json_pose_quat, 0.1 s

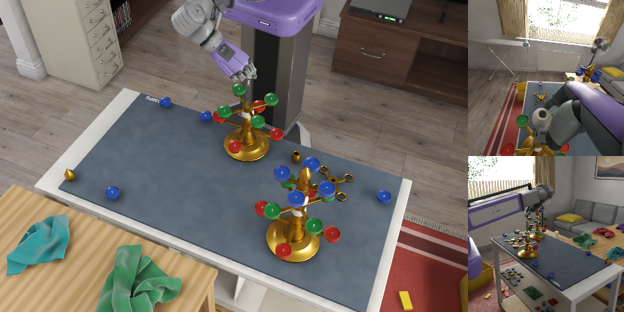R 524 259 322, -48 13 -87, 27 96 0, 16, tips 15 20 122, 15 69 123, 7 33 70, -8 29 64, -17 31 56. Base. Camera 1427 774 1163, -56 -35 -76, -53 85 0
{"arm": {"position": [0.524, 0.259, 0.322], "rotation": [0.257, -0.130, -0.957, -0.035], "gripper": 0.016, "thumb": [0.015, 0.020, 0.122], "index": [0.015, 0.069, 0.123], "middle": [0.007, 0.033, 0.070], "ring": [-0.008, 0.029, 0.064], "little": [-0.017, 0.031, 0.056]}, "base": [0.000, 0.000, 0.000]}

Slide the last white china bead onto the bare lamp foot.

{"arm": {"position": [0.526, 0.260, 0.317], "rotation": [0.248, -0.129, -0.959, -0.039], "gripper": 0.000, "thumb": [0.016, 0.034, 0.119], "index": [0.017, 0.054, 0.120], "ring": [-0.008, 0.029, 0.063], "little": [-0.017, 0.031, 0.057]}}
